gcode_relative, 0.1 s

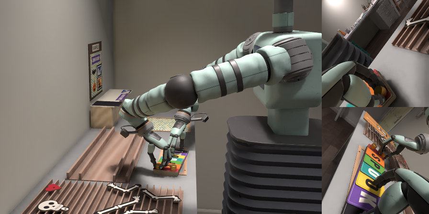R 360 -48 16, 4 5 -100, 47 88 7, 63, tips 13 3 105, 20 76 105, 6 81 105. L 410 120 29, -1 -1 -100, 98 -17 -1, 10, tips 9 -26 104, 22 -47 105, 6 -51 105. Base. Camera 317 1202 505, 8 -97 -25, -100 -9 2

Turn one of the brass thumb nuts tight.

T1 G91 G1 X0.0 Y0.0 Z0.0 A0.0 B0.0 C0.0 S63.4
T1 M100 (middle) -0.4 -2.5 0.1
T2 G91 G1 X0.0 Y0.0 Z0.0 A0.0 B0.1 C-2.3 S0.0
T2 M100 (middle) -0.2 -1.1 0.9
